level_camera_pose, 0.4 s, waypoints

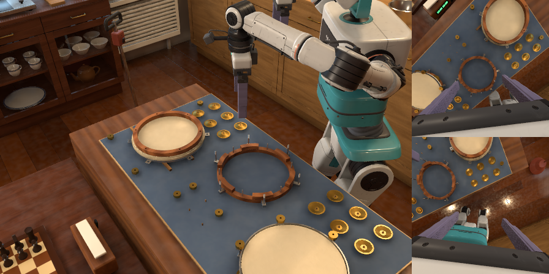R 219 612 1300, 0 100 0, -2 0 100, 128. L 68 663 1001, 0 100 0, -2 0 100, 128. Base. Camera 953, -3 62 78, 100 5 0
R555653575500600500498500600128 L517666500500600500498500600128 B500500500

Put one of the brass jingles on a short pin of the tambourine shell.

B500500639
